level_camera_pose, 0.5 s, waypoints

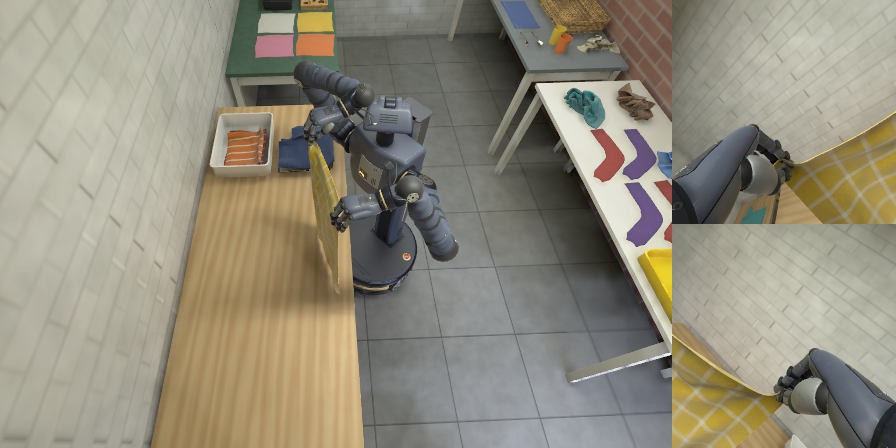R -86 872 871, -46 87 -18, -81 -49 -31, 0, tips 13 45 124, 21 53 126, 4 53 127, -13 47 122, -28 49 109. L 2 874 559, -49 86 -10, 85 50 17, 0, tips 13 -44 123, 22 -53 125, 4 -55 125, -13 -48 122, -28 -50 109. Base. Camera 1423, -1 85 53, 100 1 0
R479718468454587482419451469000t500500500i500500500m500500500r500500500l500500500 L500719390451586490585550517000t500500500i500500500m500500500r500500500l500500500 B500500500

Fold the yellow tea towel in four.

Rt503514494i498487495m501492496r500501500l500501500 L501718390450586490585550517000t503489496i499509497m500504498 B497500382
